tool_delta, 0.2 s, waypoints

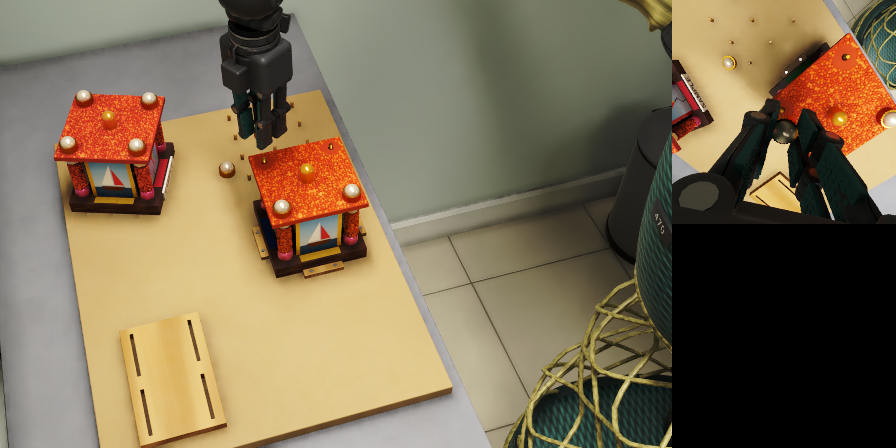R -99 864 913, 0 100 0, 76 0 -65, 21. Camera 1077, 0 76 65, 100 0 0

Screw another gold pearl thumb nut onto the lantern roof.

R500497529500500500494
